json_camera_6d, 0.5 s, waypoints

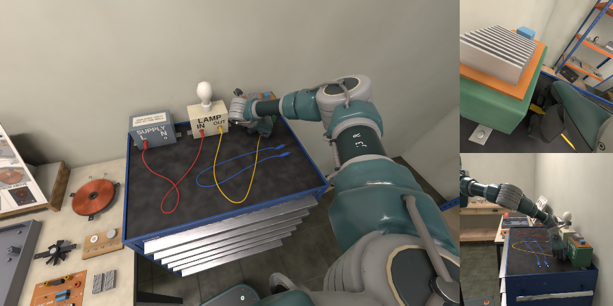R 124 -92 843, -4 40 92, 98 -17 12, 13, tips 17 27 106, 18 66 108, 6 43 74, -9 40 66, -22 39 60. Base. Head -25 52. Camera 1567, 0 -62 -79
{"arm": {"position": [0.124, -0.092, 0.843], "rotation": [-0.203, -0.900, 0.385, 0.978, -0.170, 0.118], "gripper": 0.013, "thumb": [0.017, 0.027, 0.106], "index": [0.018, 0.066, 0.108], "middle": [0.006, 0.043, 0.074], "ring": [-0.009, 0.040, 0.066], "little": [-0.022, 0.039, 0.060]}, "base": [0.000, 0.000, 0.000], "head": [-0.429, 0.901]}

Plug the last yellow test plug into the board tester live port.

{"arm": {"position": [0.125, -0.088, 0.848], "rotation": [-0.203, -0.901, 0.384, 0.978, -0.171, 0.118], "gripper": 0.011, "thumb": [0.017, 0.029, 0.106], "index": [0.018, 0.064, 0.108], "middle": [0.006, 0.043, 0.074], "ring": [-0.010, 0.040, 0.066], "little": [-0.022, 0.039, 0.059]}, "base": [0.000, 0.000, 0.000], "head": [-0.429, 0.901]}
